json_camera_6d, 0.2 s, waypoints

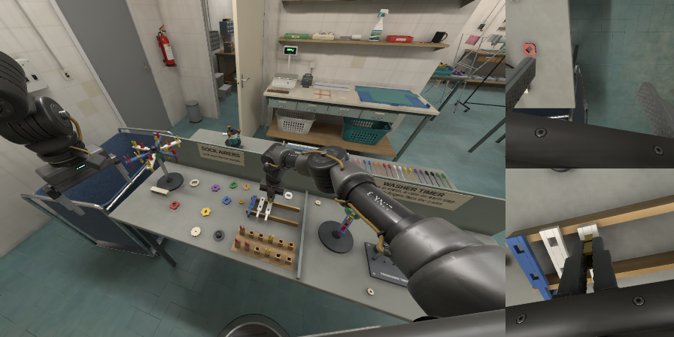R 91 152 848, 0 73 69, 95 21 -21, 8. L -391 66 445, 0 73 68, -51 59 -63, 110. Base. Camera 1623, 0 -73 -69
{"right": {"position": [0.091, 0.152, 0.848], "rotation": [0.298, -0.655, 0.695, 0.955, 0.206, -0.214], "gripper": 0.008}, "left": {"position": [-0.391, 0.066, 0.445], "rotation": [0.862, 0.347, -0.369, -0.506, 0.590, -0.629], "gripper": 0.110}, "base": [0.000, 0.000, 0.000]}

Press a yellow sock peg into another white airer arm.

{"right": {"position": [0.091, 0.158, 0.854], "rotation": [0.297, -0.656, 0.694, 0.955, 0.206, -0.214], "gripper": 0.000}, "left": {"position": [-0.391, 0.065, 0.445], "rotation": [0.862, 0.347, -0.369, -0.506, 0.590, -0.629], "gripper": 0.110}, "base": [0.000, 0.000, 0.000]}
